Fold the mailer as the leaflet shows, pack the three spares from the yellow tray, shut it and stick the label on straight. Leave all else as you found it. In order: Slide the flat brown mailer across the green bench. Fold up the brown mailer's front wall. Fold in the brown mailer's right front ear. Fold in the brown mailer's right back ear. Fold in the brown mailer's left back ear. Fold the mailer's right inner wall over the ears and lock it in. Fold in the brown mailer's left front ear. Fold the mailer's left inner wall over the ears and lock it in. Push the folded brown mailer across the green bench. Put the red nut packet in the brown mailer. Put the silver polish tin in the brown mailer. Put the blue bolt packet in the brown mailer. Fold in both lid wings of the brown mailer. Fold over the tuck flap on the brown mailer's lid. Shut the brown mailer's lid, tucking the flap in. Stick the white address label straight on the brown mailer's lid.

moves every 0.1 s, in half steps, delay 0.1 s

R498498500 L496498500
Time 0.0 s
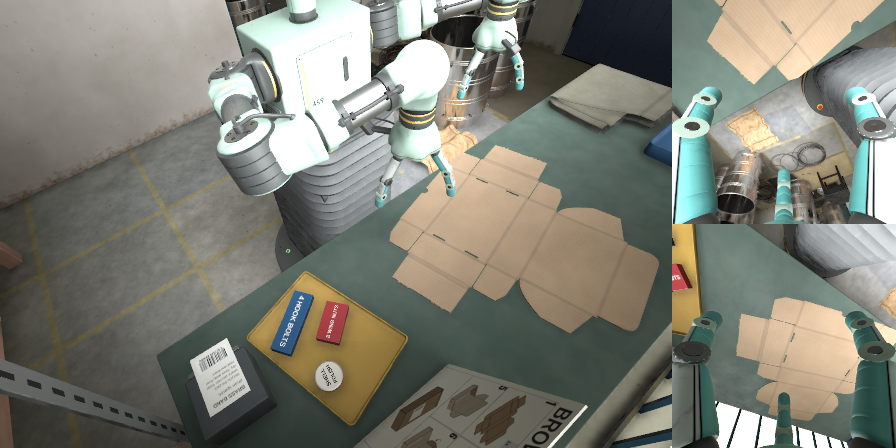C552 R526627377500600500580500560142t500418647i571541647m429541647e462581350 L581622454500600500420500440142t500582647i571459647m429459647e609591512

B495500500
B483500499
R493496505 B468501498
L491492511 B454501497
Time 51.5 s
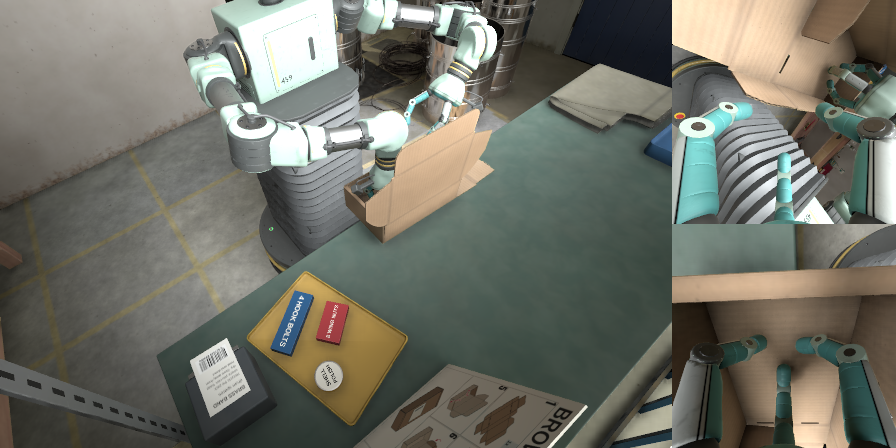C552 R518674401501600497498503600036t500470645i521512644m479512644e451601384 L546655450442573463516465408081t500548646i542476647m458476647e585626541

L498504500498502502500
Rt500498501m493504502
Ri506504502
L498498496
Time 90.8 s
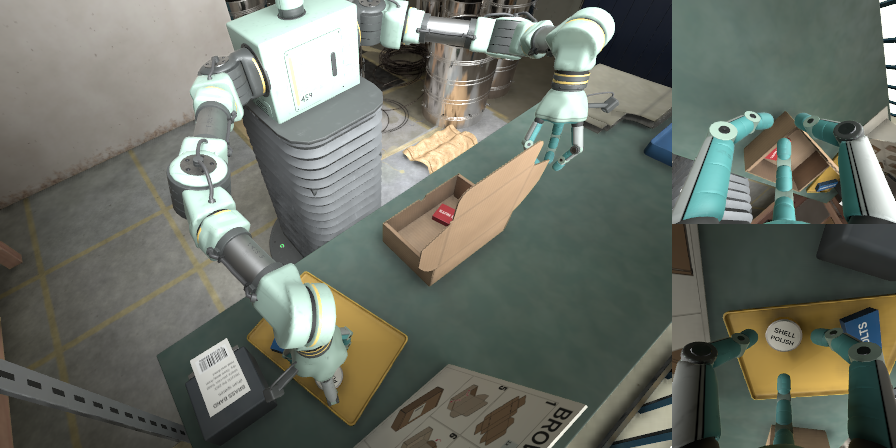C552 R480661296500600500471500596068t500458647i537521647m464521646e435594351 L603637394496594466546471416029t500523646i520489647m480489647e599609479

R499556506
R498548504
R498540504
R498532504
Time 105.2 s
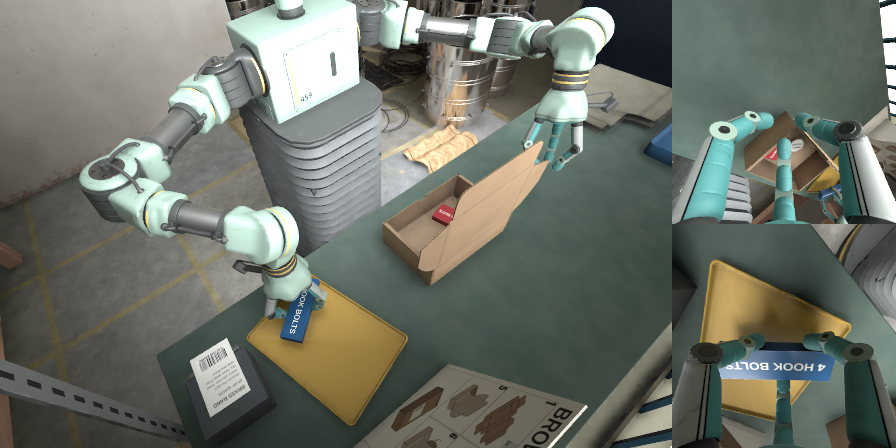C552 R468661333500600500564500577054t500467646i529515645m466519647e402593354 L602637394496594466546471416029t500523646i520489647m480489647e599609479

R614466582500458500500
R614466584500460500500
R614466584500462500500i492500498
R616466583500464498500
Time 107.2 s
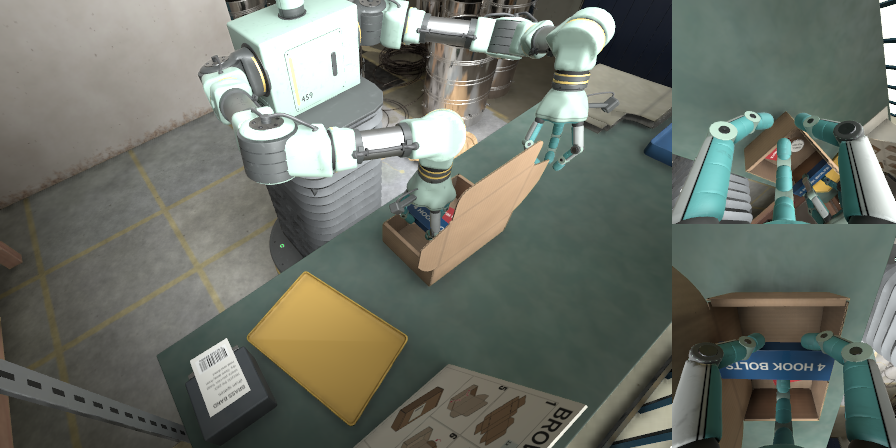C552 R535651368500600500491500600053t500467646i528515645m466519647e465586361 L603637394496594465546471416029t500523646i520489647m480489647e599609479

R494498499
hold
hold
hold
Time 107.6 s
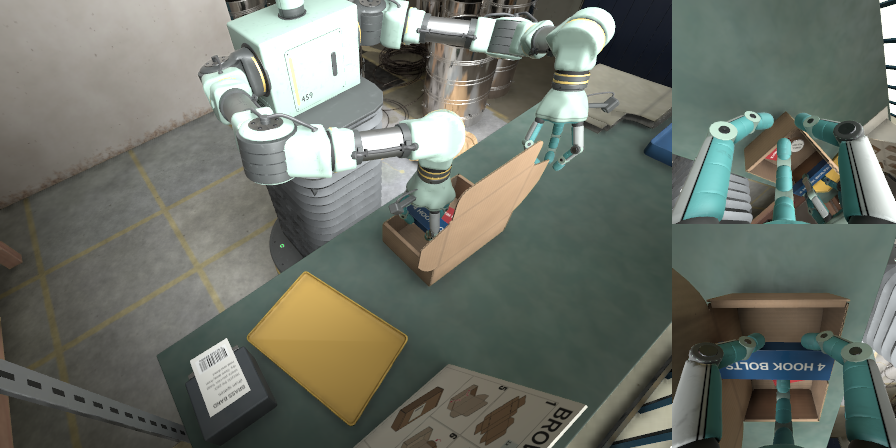C552 R534652368500600500491500600053t500467646i528515645m466519647e464586361 L603637394496594465546471416029t500523646i520489647m480489647e599609479

R494514497
R493532493500498500500
R493558493i492502498
R494572495
R496578500
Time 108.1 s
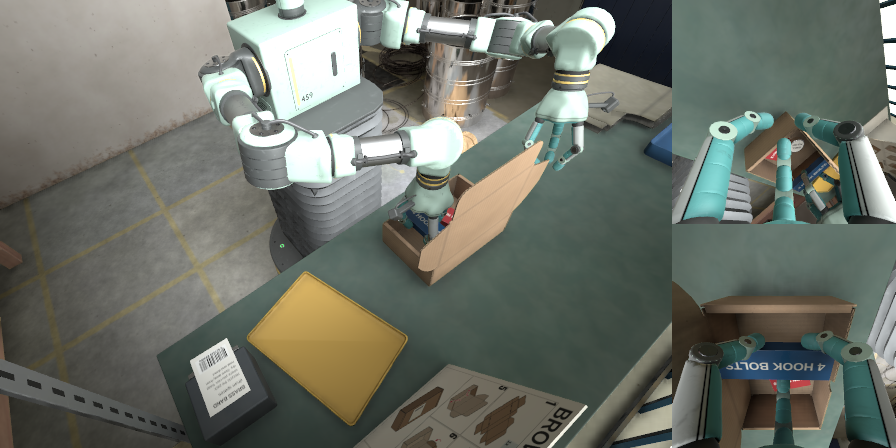C552 R534658367500600500490500600053t500467646i528515645m465519647e464591360 L603637394496594465546471416029t500523646i520489647m480489647e599609479

R496572502i494497498m514493496
R498560502
R498548502
R498528502
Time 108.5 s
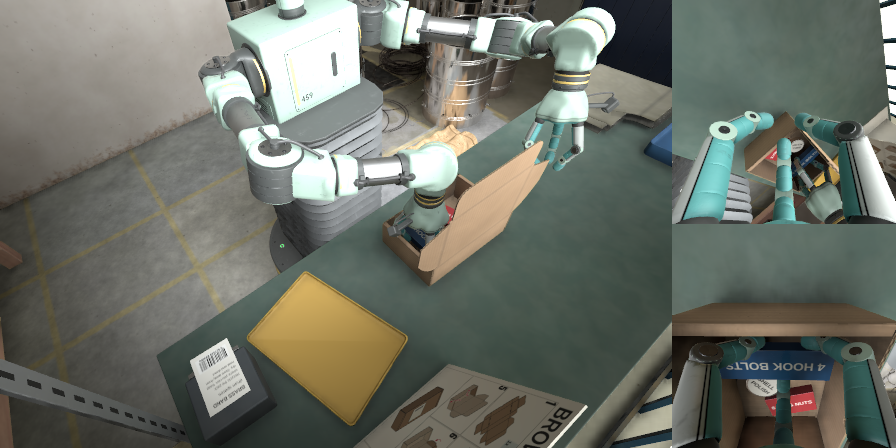C552 R534670367500600500490500600053t500467646i528513645m466519646e465598360 L603637394496594465546471416029t500523646i520489647m480489647e599609479

R496514502t500504499i494500499m509494498
Rt500501500i498500500m503498500
Rt500499500i501501500m499500500
Rt500498500i502501500m498501500
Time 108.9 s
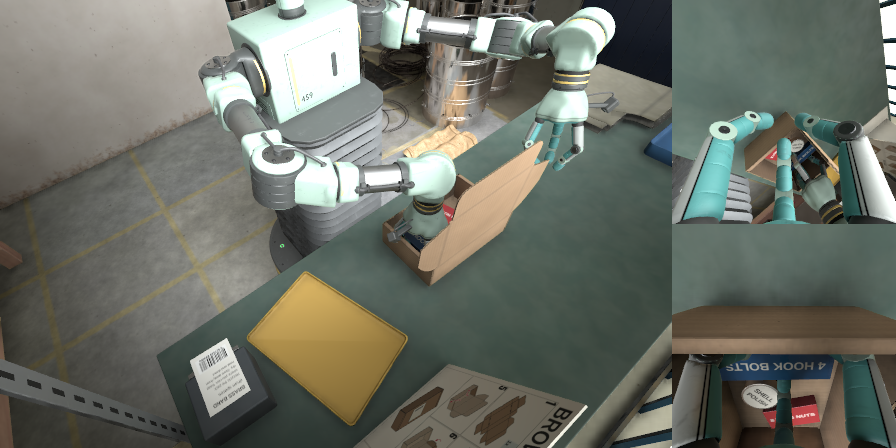C552 R534673367500600500490500600054t500467646i529513645m466520647e465599360 L603637394496594465546471416029t500523646i520489647m480489647e599609479

R498498500t500496500i503502500m497501500
Rt500495500i504503500m497502500
Rt500491500i508506501m493504500
Ri507507501m493504500
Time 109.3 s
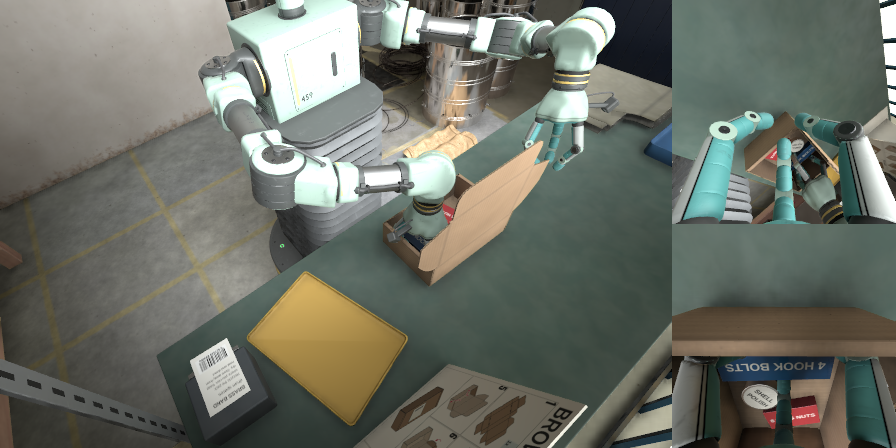C552 R534673367500600500490500600064t500461646i533516645m462522647e465599360 L603637394496594465546471416029t500523646i520489647m480489647e599609479

Rm493504500
Rm495503500
Rt500499501
hold
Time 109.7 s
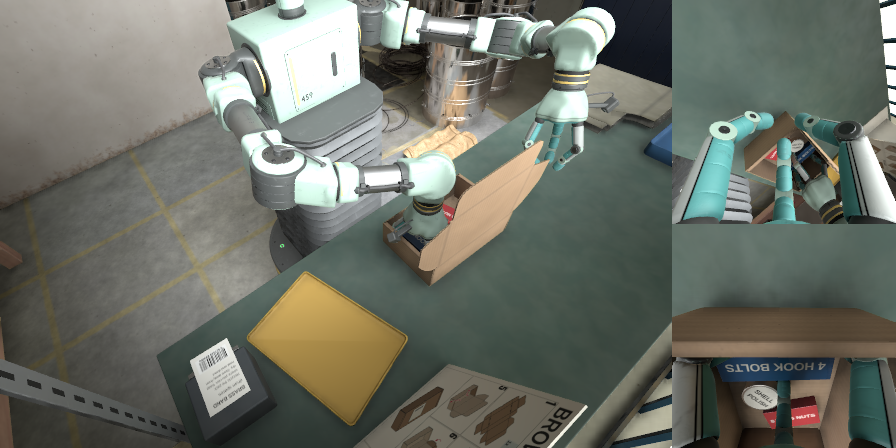C552 R534673367500600500490500600077t500456647i538521646m455526647e465599360 L603637394496594465546471416029t500523646i520489647m480489647e599609479

hold
R498462502i501501501m501500500
R496426502t500504500i496499501m503498500
R494394499t500513499i490495500m510494500
R488386495498496498500t500513500i489494500m510494500
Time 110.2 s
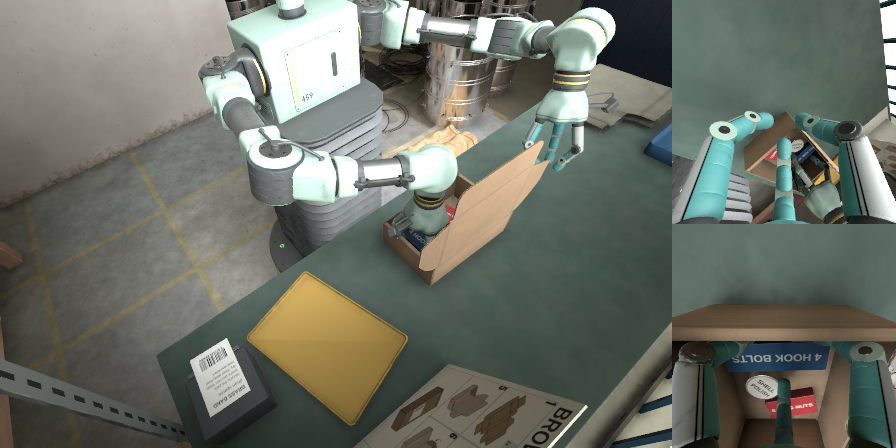C552 R534664367500600500491500600071t500460647i535521647m458524647e464594360 L603637394496594466546471416029t500523646i520489647m480489647e599609479

R475398485495484491500t500513500i489494500m510494500
R456416475493472487500t500511500i489494500m510494500
R436438463492464483500t500506500i495497500m510494500
R421450451490460483500t500505500i495497500m511494500
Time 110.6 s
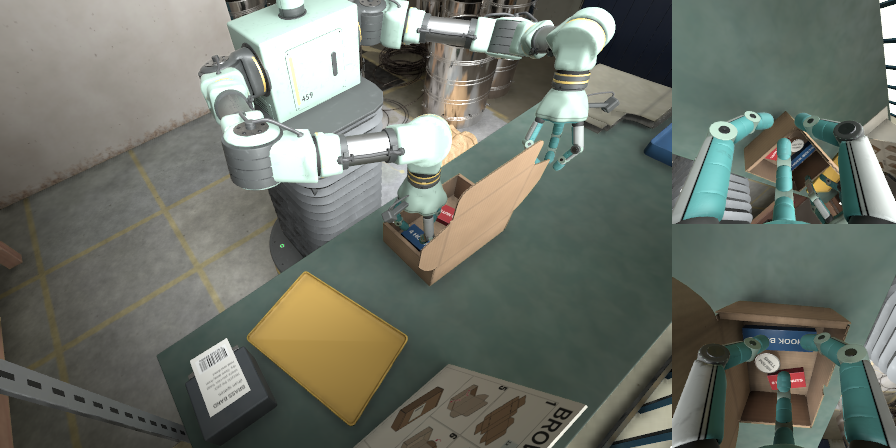C552 R528650364506600497478504598042t500475647i523514647m470517647e455584357 L603637394496594465546471416029t500523646i520489647m480489647e599609479

R412460442490460481500t500501500i499499500
R412466434488458481500t500507498i491495497m506497498
R423470428488460481500t500501500i498499500m503498500
R440472419488458483500t500504498i495497498m505497498
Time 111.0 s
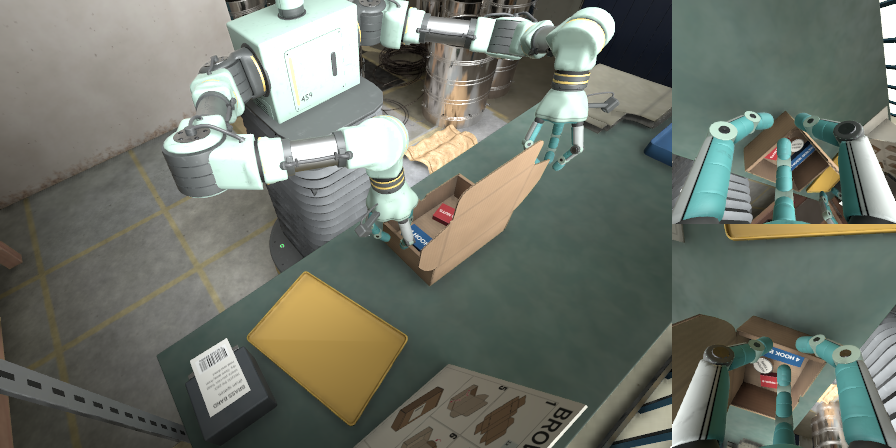C552 R515644353518598493457514589028t500479646i518511646m478513646e434583353 L603637394496594465546471416029t500523646i520489647m480489647e599609479

R467472412490460483500t500507497i491494496m511493496
R494470407490460483500t500498501i502501501m501499501
R522468408490462483500t500496502
R541470416490466485500
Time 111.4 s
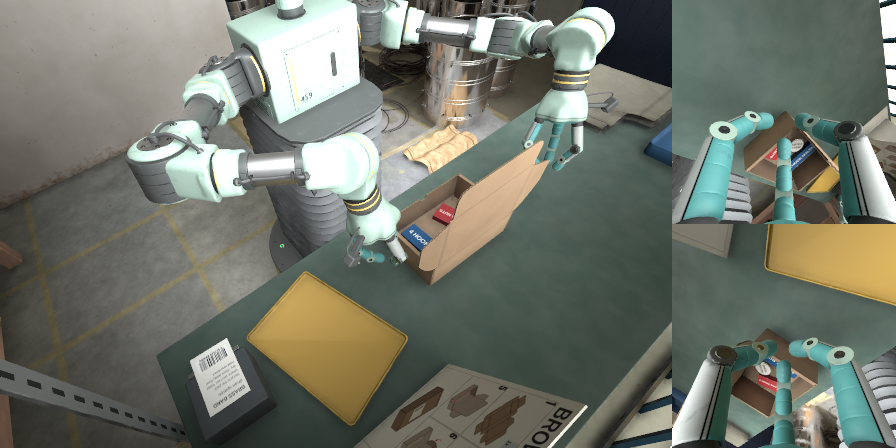C552 R513639338529595493440523577024t500479646i517510646m482510646e426584352 L603637394496594466546471416029t500523646i520489647m480489647e599609479

R536478441493476489500
R521486468495488493500
hold
hold
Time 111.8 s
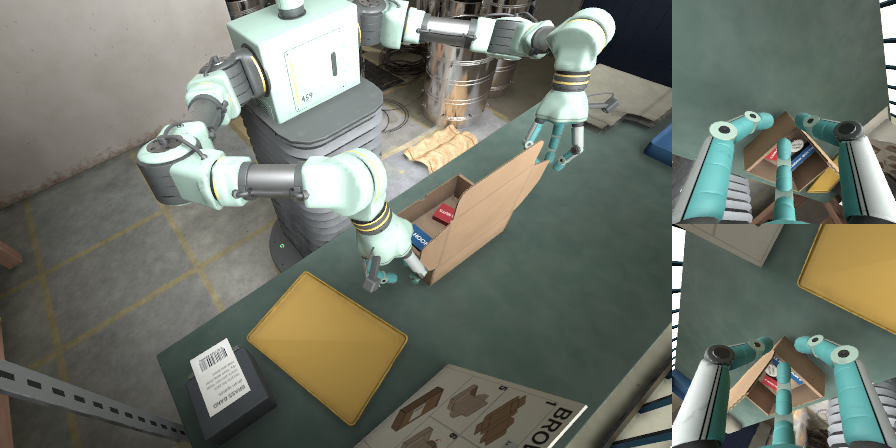C552 R518637330534594494434529569030t500477647i520511647m480511647e429584352 L603637394496594466546471416029t500523646i520489647m480489647e599609479

hold
hold
R516498518502504500500 L482498478500498502500
R535498532504510500500 L464498456500496504500
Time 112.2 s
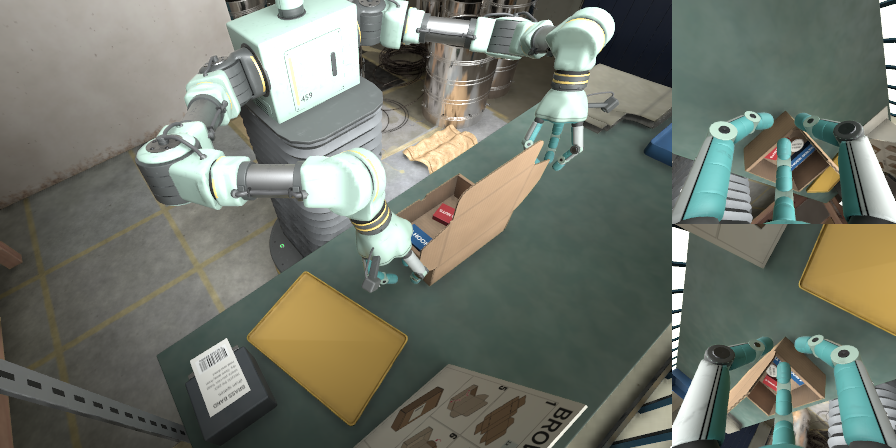C552 R518637330534594493435529570030t500477647i520512647m480511647e429584352 L602637393496594465547471416029t500523646i520489647m480489647e599609478

R548498541506518499500 L449496448501488506500
R546498539508526499500 L448496456501478508500
R533496534512534497500 L458496475503468512500
R518494524515540496500 L471496489503460514500
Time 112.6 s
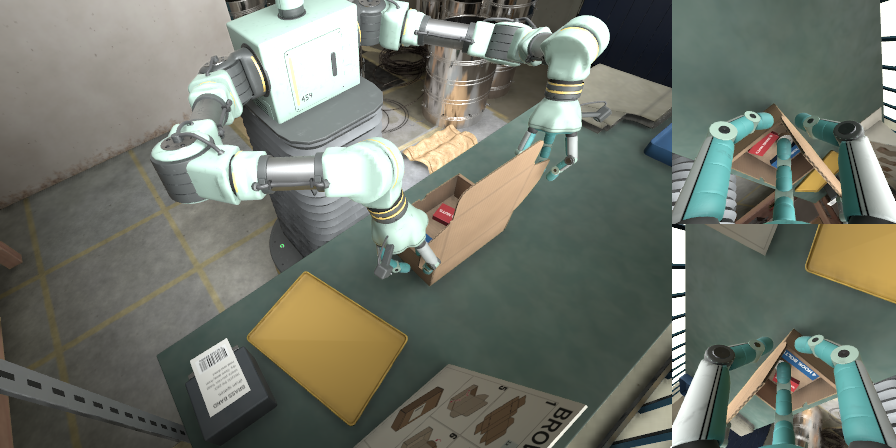C552 R526637336534594493444526579030t500477647i520512647m480511647e436584353 L595637386495594466556474421029t500523646i520489647m480489647e596609471

R506494517517546496500 L482494498502454516500
R503494512519548496500 L486494501502452518500e496504496
R501496512519548496500 L488494503502452518500
R501494512519548496500 L490494503502452518500
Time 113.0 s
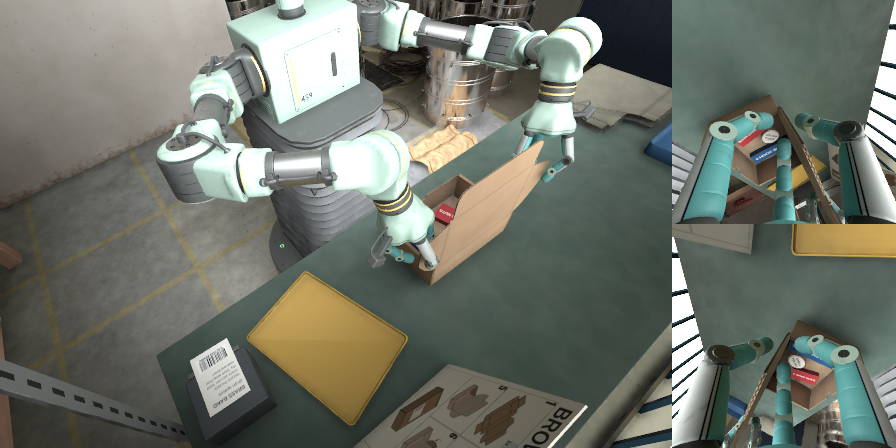C552 R527636339534594494467518593030t500477647i520512647m480511647e436585353 L592636385495594466577482439029t500523646i520489647m480489647e595610469

R501494512518548498500 L490494503502452518500
R501494512516548498500 L488494503502452518500e498498496
R501494512516548498500 L486494503502452518500
R501494514517548496500 L487494505502452516500
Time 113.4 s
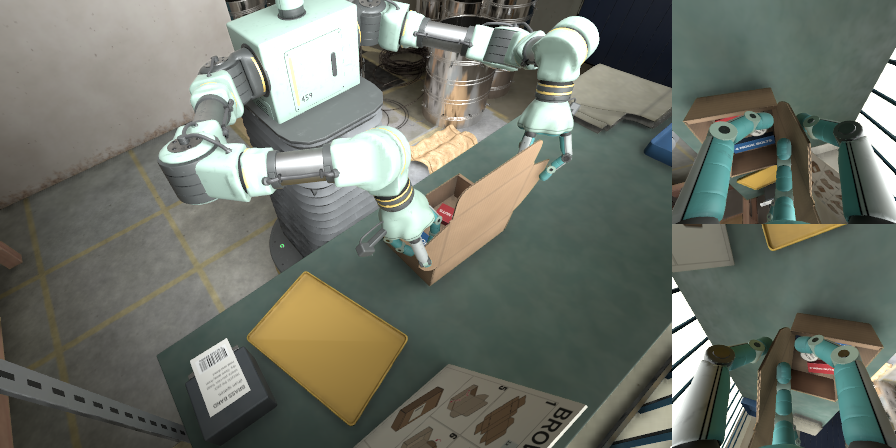C552 R527636340534594493494509599030t500477647i520512647m480511647e437585353 L590636385495594466592491462029t500523647i520489647m480489647e595610469

R501494514519548496500 L487494505502452516500
R499494514519548496500 L485494504502452518500e499496494
R499494514519548496500 L485494504502452518500m499500500
R498494516519550496500 L485492506502452518500
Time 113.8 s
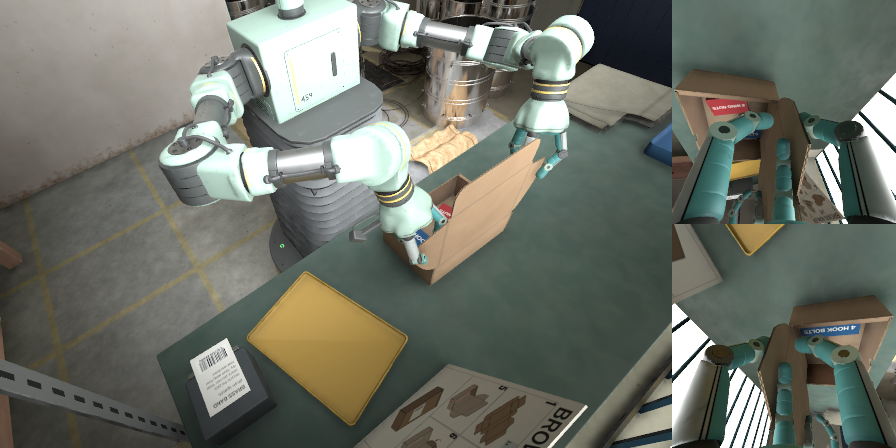C552 R527635342534594494522499598031t500476647i520512647m481513647e437586352 L589635386495594465599501489030t500524647i520489647m481488647e595610470

R500494516519550496500t500502499m498499500 L483494506502452518500e498500496
R500492518519550496500m498498500 L483494506504450519500e498500498
R500494518518548498500t500503499 L481494504504450519500t500497499m497502500e497500494
R502494518518548498500t500504499m497497500 L481494504502450518500e497504494
